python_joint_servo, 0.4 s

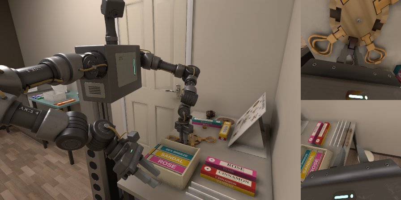R joints -1 91 -41 134 2 -36 -98, 434 -417 1049, 76 14 -64, 18 -98 0, 36. L joints 74 15 -113 98 -65 -19 52, 425 118 863, 0 0 -100, 86 -51 0, 21. Torso joints 876. Base. Camera 584 -793 1423, -36 88 -30, 93 37 -4
right.servo_j([-0.013, 1.580, -0.717, 2.343, 0.036, -0.624, -1.708])
right.gripper.move(0.036)
left.servo_j([1.292, 0.261, -1.975, 1.719, -1.136, -0.338, 0.902])
left.gripper.move(0.021)
torso.move(0.876)
base.move(0.000, 0.000, 0.000)

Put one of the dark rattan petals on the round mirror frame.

right.servo_j([-0.014, 1.582, -0.718, 2.343, 0.039, -0.623, -1.708])
left.servo_j([1.278, 0.259, -1.979, 1.704, -1.125, -0.346, 0.889])
left.gripper.move(0.013)
